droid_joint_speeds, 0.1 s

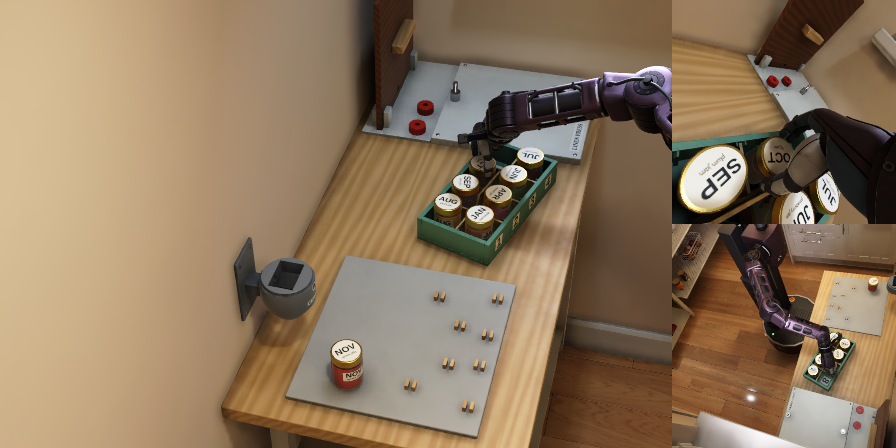R joints 94 51 -120 64 65 -57 84, 596 -449 82, 0 0 -100, 57 -82 0, 57, tips 13 4 104, 20 74 105, 5 74 105, -8 34 55, -18 33 49. Torso joints 692. Base. Camera 37 1151 1417, 37 -66 -66, -89 -45 -4

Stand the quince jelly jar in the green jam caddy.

[0.12, 0.04, 0.02, 0.09, 0.01, -0.12, -0.05, 0.29, 0.000, 0.000, 0.000, 0.000, 0.000, 0.000, 0.000, 0.000, 0.000, 0.000, 0.000, 0.000, 0.000, 0.000, 0.000, 0.001, 0.000, 0.000, 0.00]
